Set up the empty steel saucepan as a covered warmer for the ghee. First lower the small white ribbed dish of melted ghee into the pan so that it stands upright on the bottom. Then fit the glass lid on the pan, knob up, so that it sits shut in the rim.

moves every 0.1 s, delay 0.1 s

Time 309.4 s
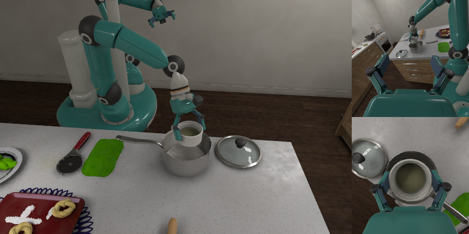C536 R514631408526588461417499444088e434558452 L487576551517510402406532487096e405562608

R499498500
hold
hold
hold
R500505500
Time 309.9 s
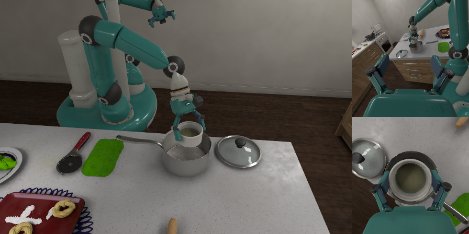C536 R514631408526588461417499444088e434558452 L487576551517510402406532487096e405562608

R499514500
R499523500
R499527500
R499530500
R500531501
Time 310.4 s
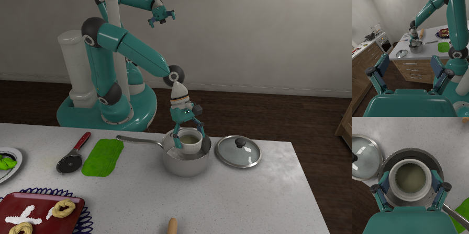C536 R514641408526588461417499444088e437559451 L487576551517510402406532487096e405562608

R500528501
R499524501
R499517501501500500500
R499510500
R499507500
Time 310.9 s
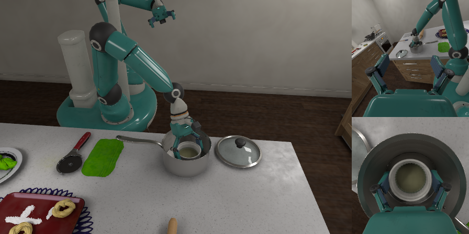C536 R514656408526588461417500444088e444562447 L487576551517510402406532487096e405562608

R499506501
R500503501
R500501500500500500510
hold
hold
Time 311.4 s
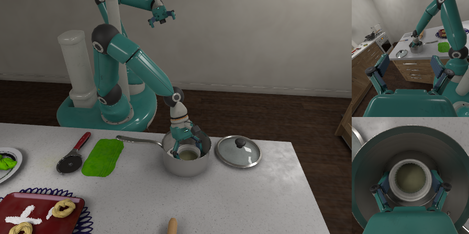C536 R514659408526589461417500444089e445563446 L487576551517510402406532487096e405562608

hold
hold
hold
hold
R500490500
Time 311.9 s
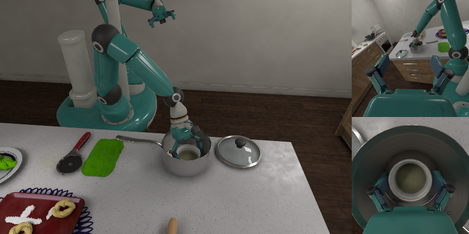C536 R514659408526589462417500444096e445563446 L487576551517510402406532487096e405562608

R500480500
R500472500
R500467500
R501460500
R503456502500500500474
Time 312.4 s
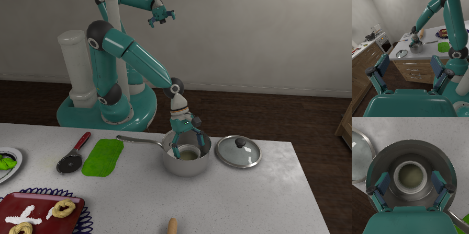C536 R514649408526589461417500444096e440560449 L487576551517510402406532487096e405562608

R510462506499499500500
R519473511499498499500
R531487517499496499500
R540495522499495499500
R544498525498495499500
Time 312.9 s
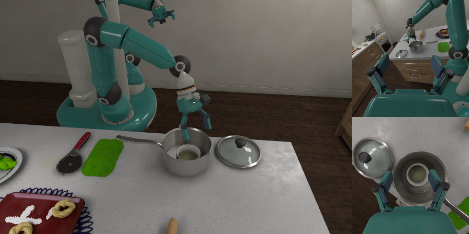C536 R522632413528588461419500441078e440559451 L486576551517510402406532486096e405562608

R545499526498495498500
R545499526499494498500
R544500525499494498500
R539504522499495498500
R532508516499496498500
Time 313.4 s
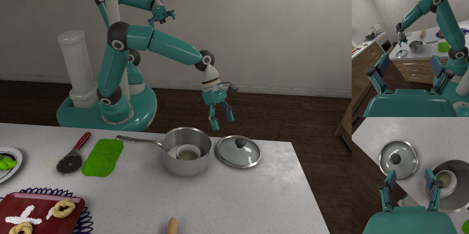C536 R547632426533586462425500434070e458563453 L487576551518510402406532486096e405562608

R521512508
R512514502
R505511499500499499500
R501506498
R500502499
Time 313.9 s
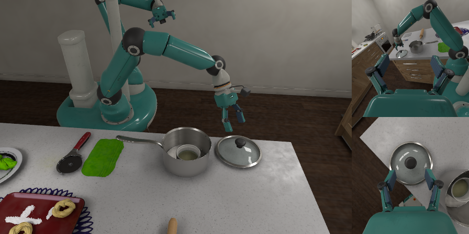C536 R557638431536585462428500431070e468568454 L487576551517510402406532486096e405562608

hold
hold
hold
hold
hold
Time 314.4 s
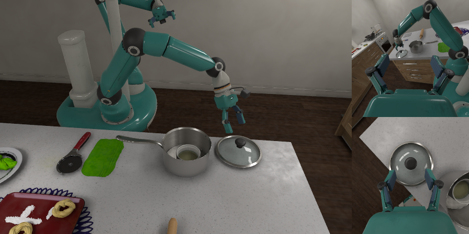C536 R558639430537585463428500431070e468568454 L487576551517510402406532487096e405562608

R499499500
hold
R499498500
hold
hold
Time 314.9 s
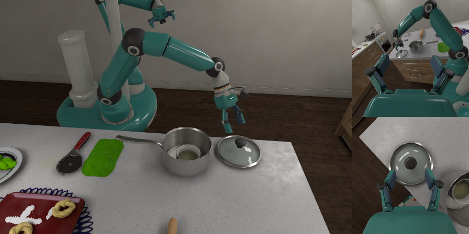C536 R557639430537585463428500431070e468568454 L487576551517510402406532487096e405562608

hold
R502506497
R505513494500500501500
R508518492
R509521491
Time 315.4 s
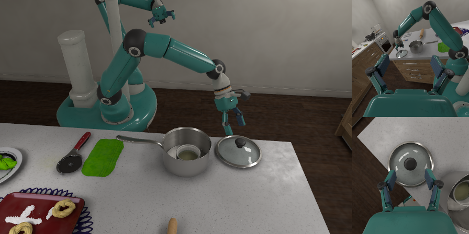C536 R558642429536585463428500430070e469569453 L486576551517510402406532487096e405562608

R508520491
R507517492499500500488
R506513493
R505509495500500499460
R502505497500500499460
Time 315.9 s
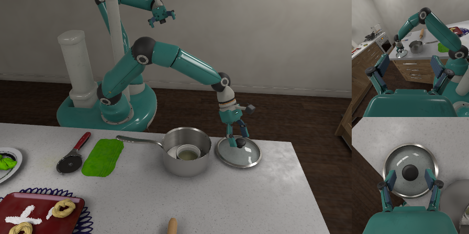C536 R563652425535585462428499431070e476575451 L487576551517510402406532486096e405562608

R500502499500500500460
R500500500500500500460
R500499500500500500460
hold
hold
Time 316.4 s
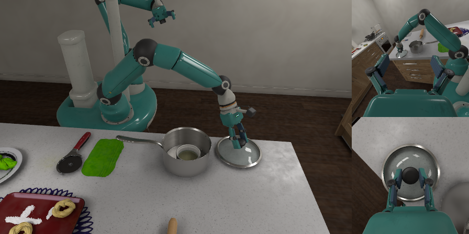C536 R563654424536585462428499431040e477576451 L487576551517510402406532487096e405562608

R500490500
R500480500
R500466500
R498457500
R493452499
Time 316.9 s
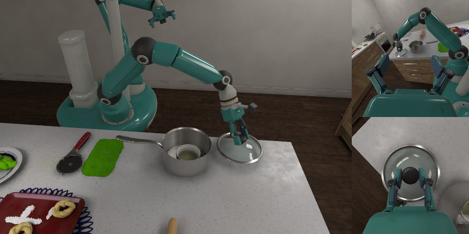C536 R564647424536585462428499431039e475574452 L487576551517510402406532487096e405562608

R486453497
R473460494
R462469492
R454479490
R451486489
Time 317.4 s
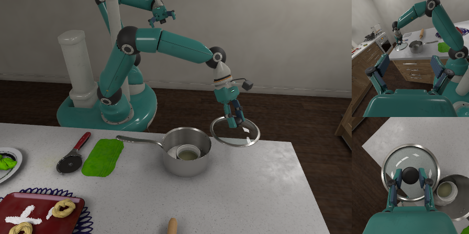C536 R553626422536585462428500430039e461565453 L487576551517510402406532487096e405562608

R449490488
R449490488
R450490489
R452491490
R460498491
